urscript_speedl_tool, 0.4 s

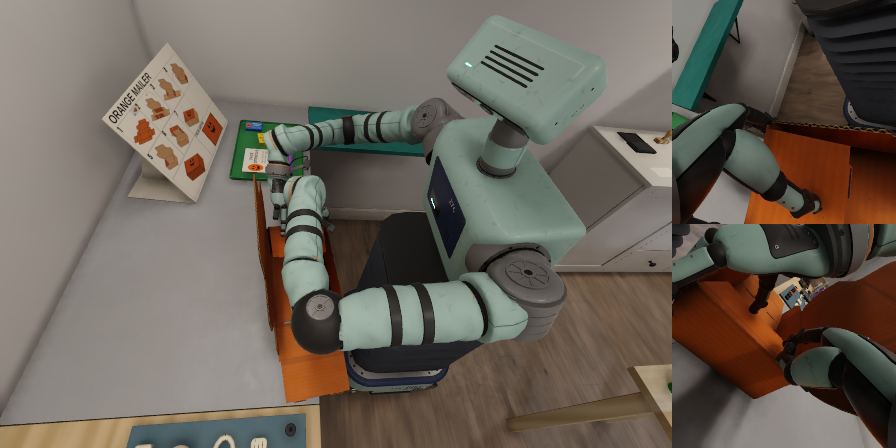R -63 647 514, -7 98 -21, 8 -20 -98, 0, tips 27 65 80, 24 92 102, 5 34 53. L 38 663 487, -11 97 -22, -45 -24 -86, 81, tips 12 6 103, 18 -89 104, 3 -90 105. Base. Camera 1486, 11 78 62, 99 -14 0

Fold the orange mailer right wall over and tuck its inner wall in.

speedl(in_tool([0.004, 0.010, 0.034, 0.00, 0.00, 0.00]), a=5) # right
rq_move(255) # right
set_thumb([0.000, 0.000, 0.000]) # right
set_index([0.000, 0.000, 0.000]) # right
set_middle([0.000, 0.000, 0.000]) # right
speedl(in_tool([-0.009, 0.008, -0.045, 0.06, 0.04, -0.24]), a=5) # left
rq_move(36) # left
set_thumb([0.001, -0.028, 0.005]) # left
set_index([0.000, 0.015, 0.002]) # left
set_middle([0.000, 0.018, 0.000]) # left
set_base([0.000, 0.000, 0.000])
